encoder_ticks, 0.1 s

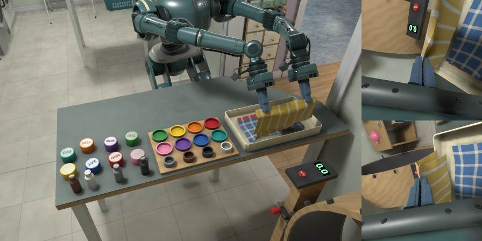R joints 103 -3 -109 40 -100 63 -32, 727 -42 164, 64 -12 -76, -75 12 -65, 2. L joints 92 13 -80 44 69 -61 -67, 755 129 161, 63 -11 -77, -76 13 -64, 3. Torso joints 293. Base. Camera 1301 -645 822, -67 32 -67, 45 89 -2
3216,2019,803,2504,905,2768,1686,2,3091,2201,1136,2544,2833,1352,1284,3,293,0,0,2048

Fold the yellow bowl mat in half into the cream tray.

3213,2026,797,2524,897,2763,1703,1,3096,2210,1103,2558,2853,1368,1298,1,292,0,0,2048
